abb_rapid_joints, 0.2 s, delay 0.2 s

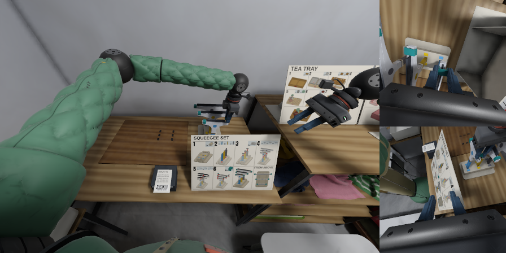R joints 112 86 -104 129 -54 72 124, 532 -350 375, -5 62 -79, 100 9 0, 36. L joints 97 13 -101 97 95 -81 -3, 715 -147 241, 0 4 -100, -100 -8 0, 22. Torso joints 692. Base. Camera 145 3 697, 73 8 -68, 11 -99 -1
T_ROB_R: MoveAbsJ [111.5,86.2,-104.2,128.5,-53.8,72.0,123.6], vmax, fine, tool0;
T_ROB_R: g_MoveTo 35.7;
T_ROB_L: MoveAbsJ [97.2,13.4,-101.3,96.8,95.1,-81.4,-2.9], vmax, fine, tool0;
T_ROB_L: g_MoveTo 22.3;
Set_torso [691.9];
Set_base [0.0,0.0,0.0];

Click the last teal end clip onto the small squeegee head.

T_ROB_L: g_MoveTo 0.3;
Set_base [0.0,0.1,0.0];
